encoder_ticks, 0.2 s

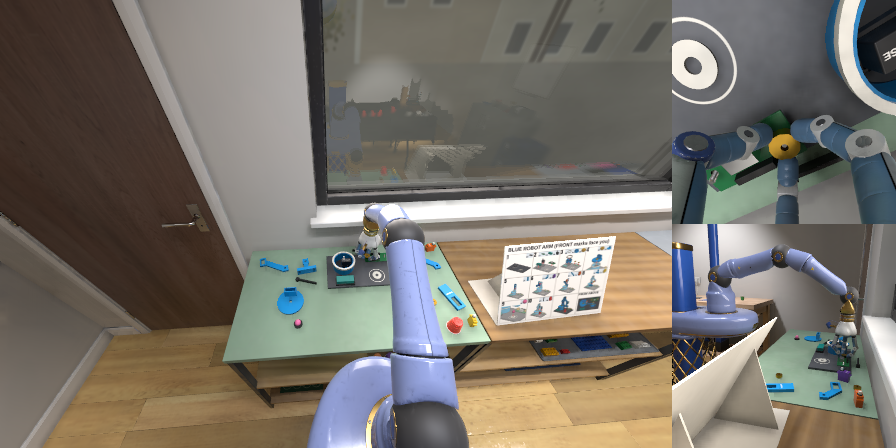R joints 8 68 8 57 -9 55 -28, 674 -48 842, 1 0 -100, 89 46 1, 22, tips 0 -19 144, 18 5 145, -15 13 145. Torso joints 591. Base. Camera 24 144 1623, 74 -6 -66, -8 -100 0
2142,2819,2137,2694,1950,2677,1729,22,0,-19,144,18,5,145,-15,13,145,591,0,0,2048

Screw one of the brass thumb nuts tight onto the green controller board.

2152,2821,2159,2694,1927,2678,1631,7,0,-18,145,15,3,144,-13,12,144,591,0,0,2048
